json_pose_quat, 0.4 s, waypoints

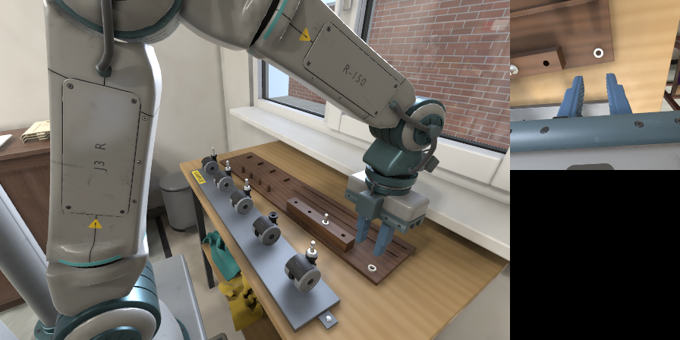R 479 -69 86, -1 0 -100, 6 -100 0, 27. Camera 161 -264 407, 37 80 -47, 90 -43 -3
{"arm": {"position": [0.479, -0.069, 0.086], "rotation": [0.001, 1.000, 0.031, -0.004], "gripper": 0.027}}

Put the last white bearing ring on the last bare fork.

{"arm": {"position": [0.498, -0.076, 0.065], "rotation": [0.002, 1.000, 0.030, -0.001]}}
